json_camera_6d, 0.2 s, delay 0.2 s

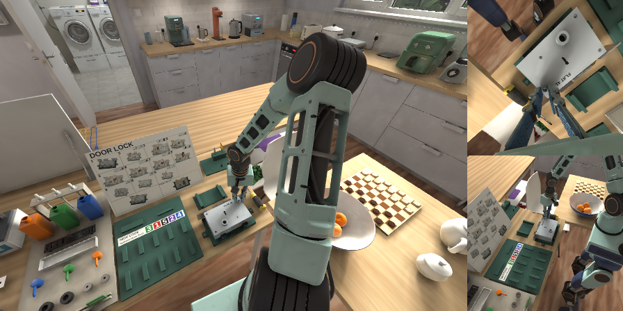R 24 185 808, 0 72 69, -100 3 -3, 16. Base. Camera 771, 0 -73 -69
{"arm": {"position": [0.024, 0.185, 0.808], "rotation": [0.039, 0.691, -0.722, -0.999, 0.029, -0.027], "gripper": 0.016}, "base": [0.000, 0.000, 0.000]}

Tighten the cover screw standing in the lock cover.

{"arm": {"position": [0.023, 0.187, 0.810], "rotation": [0.305, 0.659, -0.688, -0.952, 0.212, -0.219], "gripper": 0.016}, "base": [0.000, 0.000, 0.000]}
